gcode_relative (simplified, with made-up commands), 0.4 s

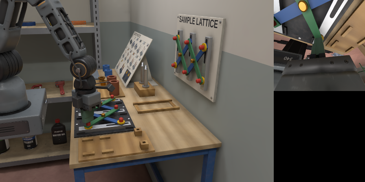R 342 -144 57, 0 0 -100, 54 -84 0, 0. Base. Camera 298 -921 440, 26 90 -34, 96 -28 0

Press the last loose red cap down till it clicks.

G91 G1 X4.5 Y-17.5 Z66.4 A0.0 B0.1 C0.0 S40.0
